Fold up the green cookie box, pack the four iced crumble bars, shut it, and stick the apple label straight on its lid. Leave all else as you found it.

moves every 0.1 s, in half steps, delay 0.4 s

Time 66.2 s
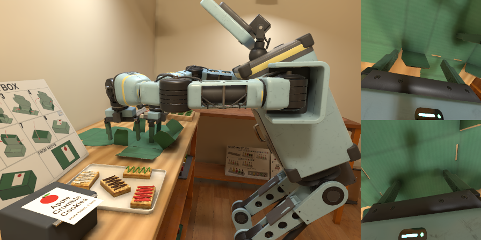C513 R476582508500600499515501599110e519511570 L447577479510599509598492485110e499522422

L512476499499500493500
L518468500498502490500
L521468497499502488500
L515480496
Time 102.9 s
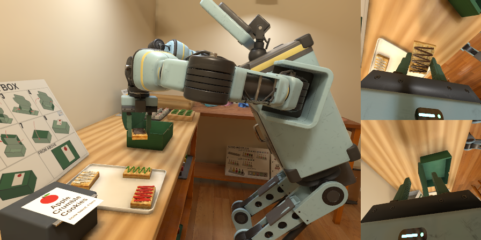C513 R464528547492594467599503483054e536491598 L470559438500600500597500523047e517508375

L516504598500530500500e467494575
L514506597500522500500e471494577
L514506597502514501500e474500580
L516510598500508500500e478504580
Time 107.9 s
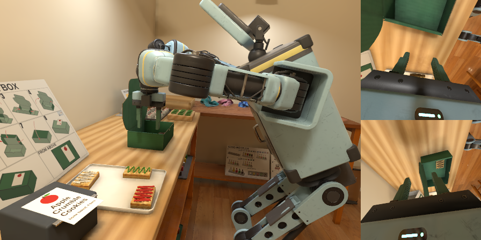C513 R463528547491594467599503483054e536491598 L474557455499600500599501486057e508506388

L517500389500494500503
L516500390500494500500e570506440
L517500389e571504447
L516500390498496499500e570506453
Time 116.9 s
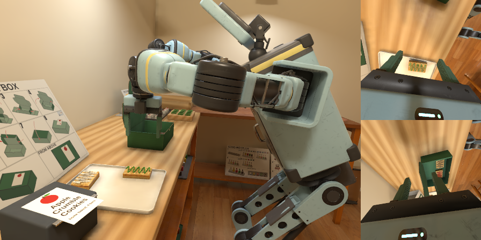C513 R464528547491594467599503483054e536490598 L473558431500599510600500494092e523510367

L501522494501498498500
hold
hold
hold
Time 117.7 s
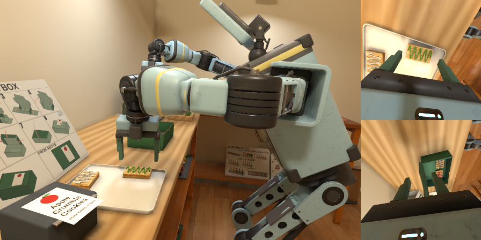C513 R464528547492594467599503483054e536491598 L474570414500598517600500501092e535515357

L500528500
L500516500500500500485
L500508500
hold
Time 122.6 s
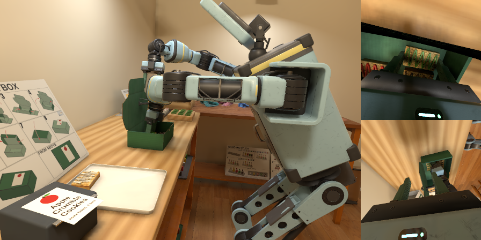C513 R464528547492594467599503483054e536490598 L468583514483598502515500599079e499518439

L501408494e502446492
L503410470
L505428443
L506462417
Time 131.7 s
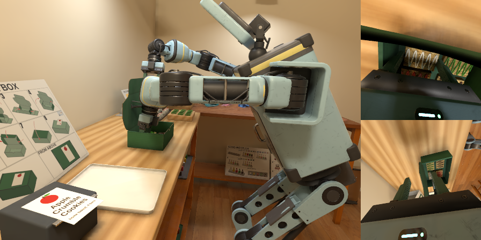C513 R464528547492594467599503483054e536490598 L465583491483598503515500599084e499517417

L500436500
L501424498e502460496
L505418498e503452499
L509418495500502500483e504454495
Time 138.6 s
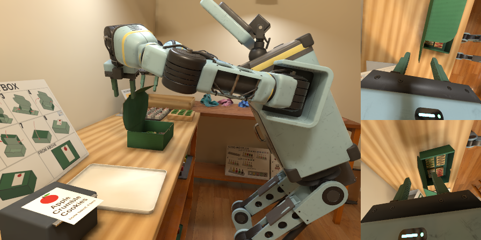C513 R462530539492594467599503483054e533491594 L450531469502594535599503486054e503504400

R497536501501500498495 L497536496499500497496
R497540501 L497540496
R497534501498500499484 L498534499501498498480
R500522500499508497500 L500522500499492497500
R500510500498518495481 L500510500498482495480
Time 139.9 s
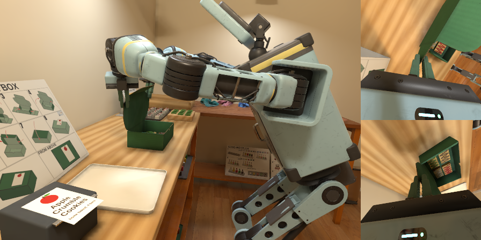C513 R463539539488594468586493449007e534493597 L451541469498594535597493524008e505508396

R512500479498572499500 L517500515503428499500e497480512
R509500480499560502504e488480468 L516500518500440500503e496478522
R509500476511518501500e484498473 L518500524492482503500e491480529
R514504469521468497514e479504470 L523504526480532504512e493488530
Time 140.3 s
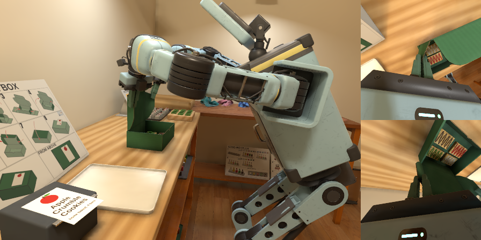C513 R468539535471593479541492409008e540482599 L457541471478593528567493574007e507506390

R512502470522428501500 L520502523480572506500e496494514
R511504476513406501510e490548526 L517502517488594508510
R510504489506400505500e488588550 L512502508496600509500
R505502498504400511500e497580549 L504500500499600511500
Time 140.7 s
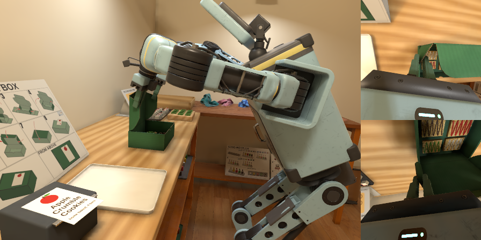C513 R470540530465594493505495400011e538478592 L461541474469593517535495594011e506502394

R504506506504402515503 L501506494500598513503
R500504509505404518500e506560534 L496502489501594521500
R498504514504414520500 L494502489502586523500
R497504512503446512500 L494502493501556516500
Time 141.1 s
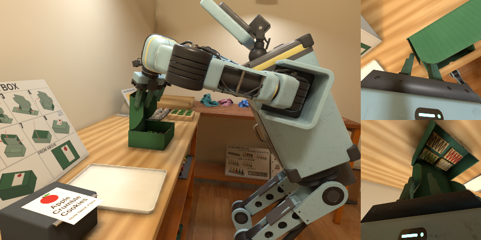C513 R473540525470594484562507422034e535487596 L464541478475594525583507556034e506502393

R496502503502480505500
hold
hold
hold
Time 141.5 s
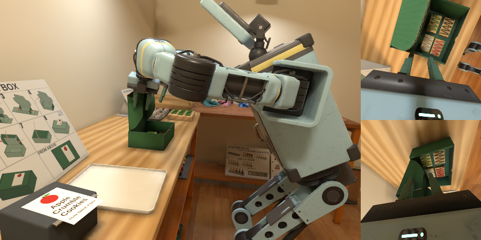C513 R473541528475591468596520480037e537500603 L464542476485591539598520491037e508508388

R482498505504482506487 L482498500497518507487
R466496511507470510484 L467494500497530512484
R465494508501494503500 L468496503499506502500
R477496502493530490495 L479496503503470488497
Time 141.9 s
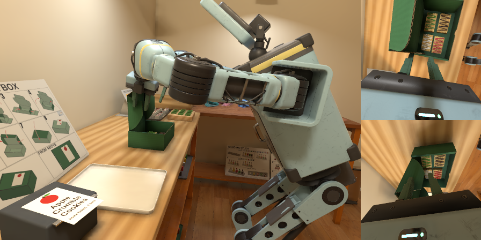C513 R473541528475591467597522488037e537500604 L463542475486591540596522482037e508509388

R486494507491560482500 L485494500503438479500
R489492510494572480517 L485492495501426478517
R482492511497546488500 L478494494500454487500
R474496508498506499525 L472496498500496500526e493490515
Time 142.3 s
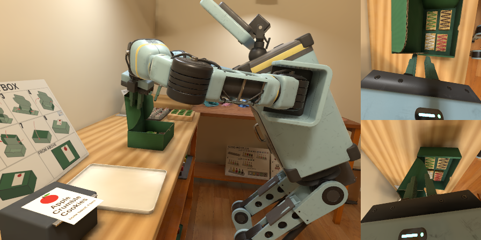C513 R467540530475591466597525498021e535501602 L458541476487591540593525473020e507509390

R473496496502462510500e490506489 L475496511499540511500e493498515
R479494484509432519505e489504486 L485494524499568522505e491506520
R488490479512422526500e487502485 L494490526495578529500e491504520
R499500479515430525500e493506490 L504500520492570527500e497506512
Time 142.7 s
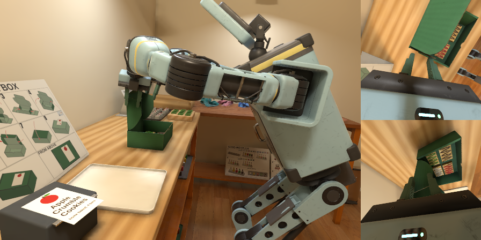C513 R464539531474592472590513459035e534499599 L455540475483592535598513513034e506507393

R500496487510456516500e496502494 L506496511495542520500
L503498504498514508500
hold
R500500500
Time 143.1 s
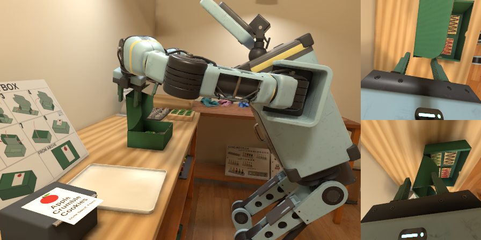C513 R460538529476591467597525498054e531500596 L451539478487591540593526473053e504507397

hold
hold
R517510497500498500490 L521508499500498500490
R536518495500496500488 L538518498500496500488
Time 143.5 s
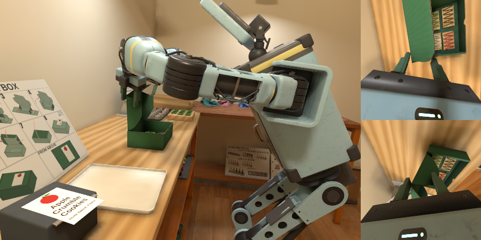C513 R460537528476591466593532518054e531500595 L452538480486591540583532455054e504507398

R546526495 L548526496
R546530495 L547530493
R542534495 L544536492
R539538496 L538538494
R537542497 L535542492
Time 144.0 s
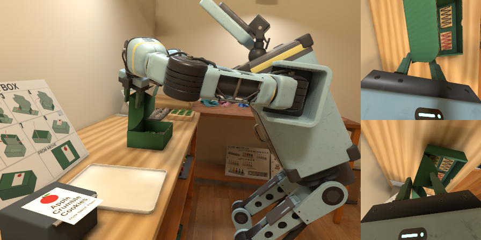C513 R463539527476591466593532519042e532501598 L456540480486591540584532457042e505508395

R533546500 L530544492e513514477
R526544501 L524544491e511512481
R518540504 L518538495
R512528503 L511526496
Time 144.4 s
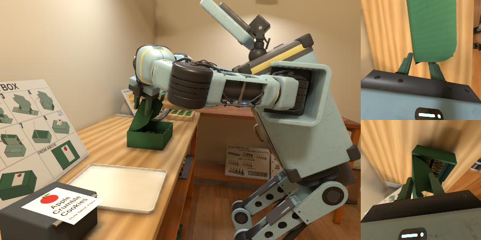C513 R473546526476591466593532519042e535504603 L465547478485591540584532457042e508512388

hold
hold
hold
hold
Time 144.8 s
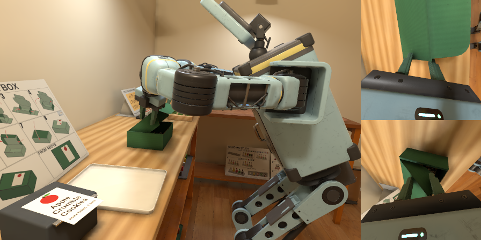C513 R478555526476591466593532519042e538508606 L471556476486591540584532457042e510516384

L503462484494492499500
L509426471487482499507
L524414491480474500500
Re500498500 L542430524475468497510e478430556
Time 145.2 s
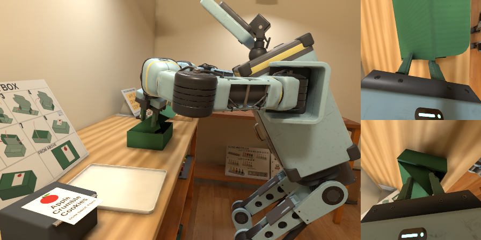C513 R479556527476591466593532519042e538508607 L471557476486591540584532457042e510516384

L543460560473466496500e466434592
L537494577475466497506e464454611
L529528575478472499500e468480611
L521546558483478499500e478494589
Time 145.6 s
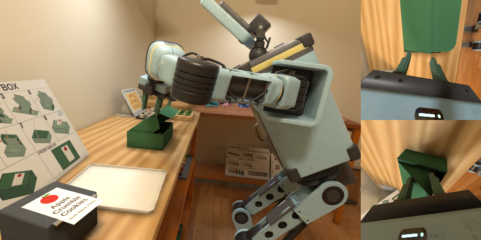C513 R479556526476591466593532519042e538508607 L475543474482594528590528466056e510508385

L513534533489488499500e488502554
L504512511
hold
hold
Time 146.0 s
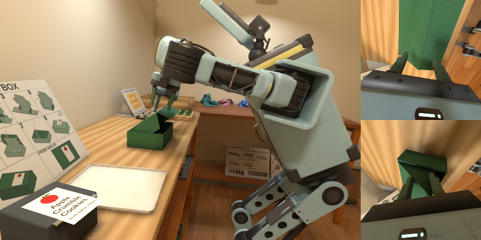C513 R479556527476591466593532519042e538508607 L483544489479598507596522483064e503498406

hold
hold
R502500510498510490500 L500502500
R506498520496520480500 L501502498500500500497
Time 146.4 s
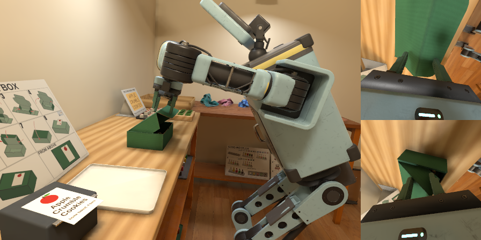C513 R479556527476591466593532519042e538508607 L483547491479598503597521486064e501499413

R507496528493524477500 L501502498
R507500523494526475510 L501504498
R507524514493532468500
R506548501492534465500 L501504498
R503552488495522478500
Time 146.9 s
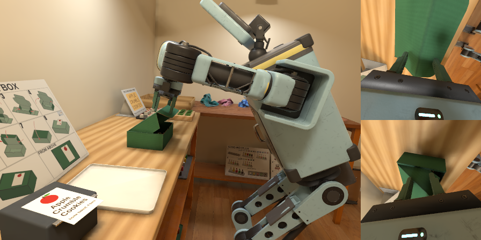C513 R479556529480592466596525512042e538508607 L483547491479598503597521486062e501499413

R499540479499508493500 L500506500500500500497
R498526481 L496514500
R498518490 L489522499500500500497
L484526501
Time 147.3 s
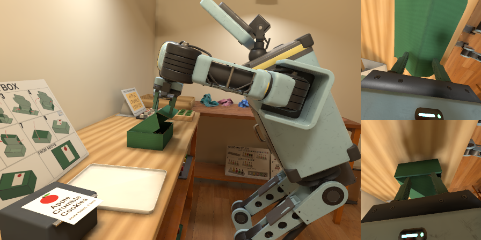C513 R481560532493593464599503489052e538511607 L484547491479598503597521486061e501499412

L479526503500500500494
L477522502
L477518502
L488522501
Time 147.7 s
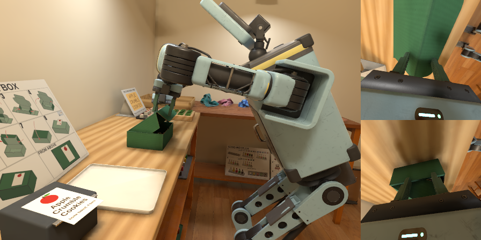C513 R481566529494593463599500486052e536513605 L483550491479598503597521486056e501501412

L500530500
L507534499
L508532497
L505522498
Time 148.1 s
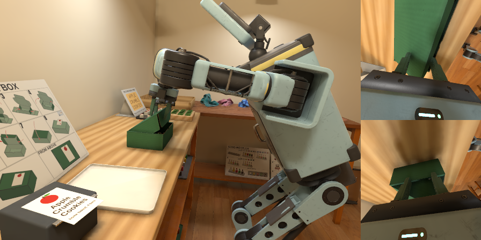C513 R480566529494593463599500485052e536513605 L479555492480598503597521486050e500504413

hold
L498504499501500498500
hold
hold
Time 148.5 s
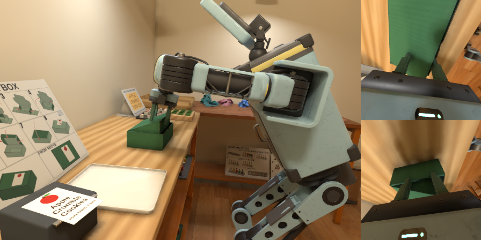C513 R480566529494593463599500485052e536513605 L480560491479598503597521486051e500507413

L505512498499500497503e500500500
L512520497e500502500
L517526497500500500500
L520530496500500500509
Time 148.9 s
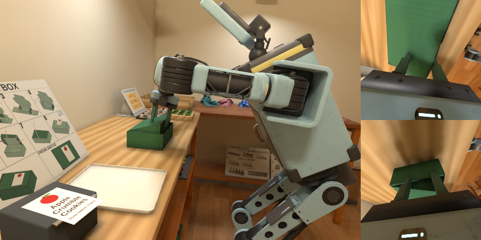C513 R480566529494593463599500485052e536513605 L480561491479598503597522486051e500507413

L514528498
L504522500
L502518501
R500504500498500499485 L500514500
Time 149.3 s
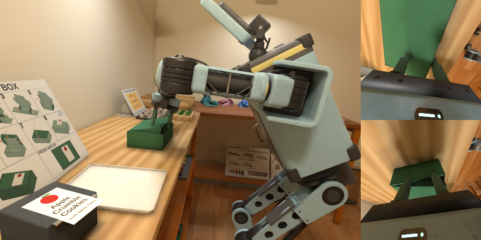C513 R480566529494593463599500485052e536513605 L482565491479598503597522486055e500508412

R499470513487500494500 L500510500
R491432529476502491460e520488523
R467414542464502488463
R449426543458502487500 L499502497
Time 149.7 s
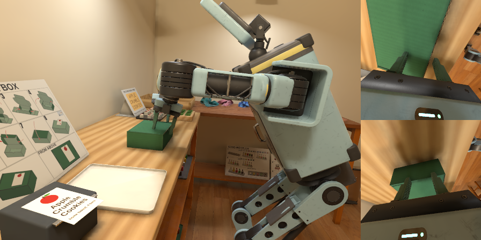C513 R480566529494593463599500486052e536513605 L484569491479598503597522486064e500511412

R461460526469502490500 L495466487
R485486508 L489428471
L483414446501502503500e517456444
L476426423503502508500e527462422
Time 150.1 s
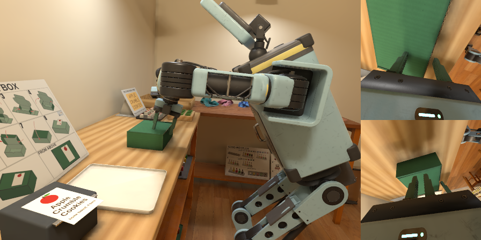C513 R478554534499586448599492485009e539512608 L484569491478597503596523486065e500511412

L472440410504504511500e535474410
L469448406503504512496
L476460400502504514500
L485470396502504514496
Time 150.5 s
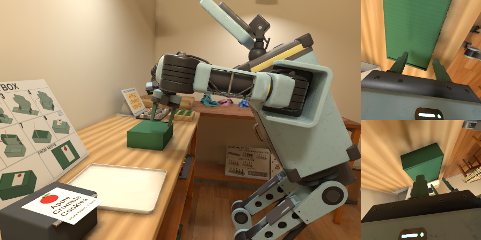C513 R473549537502578437598486486000e539514608 L482558485478597503596522486064e502505406

L493484391503504512500
L499494389503502512496
L503500389502502514500e587520408
L502502391502504514496e594520416
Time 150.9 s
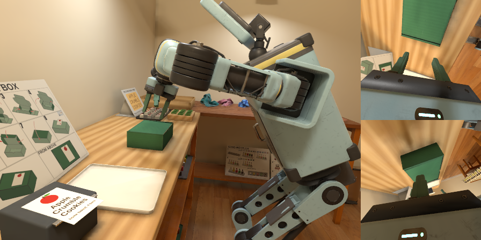C513 R473549537502578437598486486000e539514608 L476546464469595507593532484060e510501385

L504504392503504512500e603524420
L505502390503504512496
L503502389502504514500
L503504389502504514497
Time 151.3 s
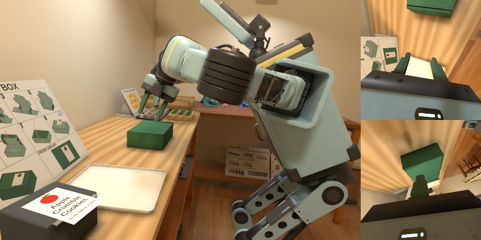C513 R473549537502578437598486486000e539514608 L475544441460591510589542482053e527505364

L505502390503502512500
L505502390503502512496
L502502391502504514500
L502502391504504515496e589520489
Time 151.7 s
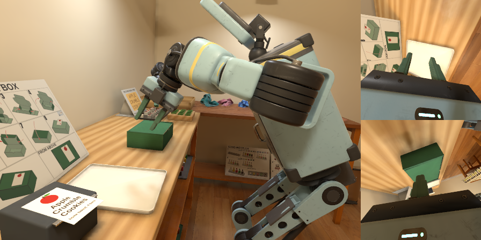C513 R473549537502578437598486486000e539514608 L476544417451586514584551480045e550511349

L505502390505504513500e582522494
L505500390503504512496e569518499
L505500390502504514500e560514504
L505502390502504514500e546516506
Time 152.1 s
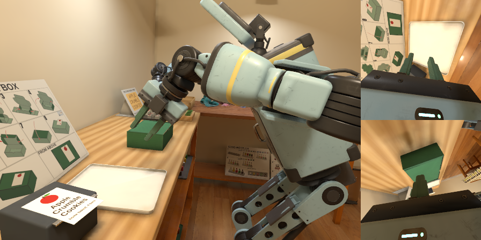C513 R473549537502578437598486486000e539514608 L477545393443580517578559480038e572515343

L505502390502504514500e533516504
L502502391504504515500e522514504
L498516395503504512500e510514502
L491530405502502510500e491512500
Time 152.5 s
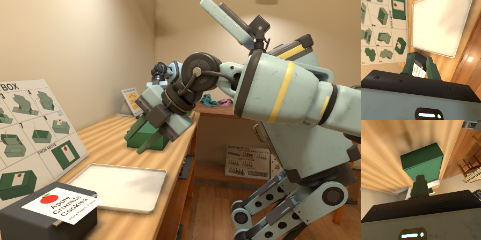C513 R473549537502578437598486486000e539515608 L478545369436574521571568479030e588519343

L478560443501502507500
L467580480
L476560500
L492522503498498499500
